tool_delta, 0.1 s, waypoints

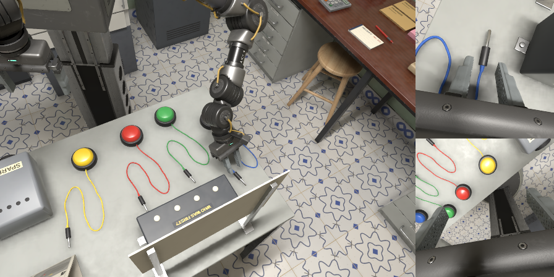R -336 552 444, 0 100 0, -100 0 -1, 110. L 166 922 442, 37 83 -42, -76 0 -65, 32. Camera 965, 7 86 51, 100 -8 0

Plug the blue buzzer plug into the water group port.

R500500500 L500500524500499499500
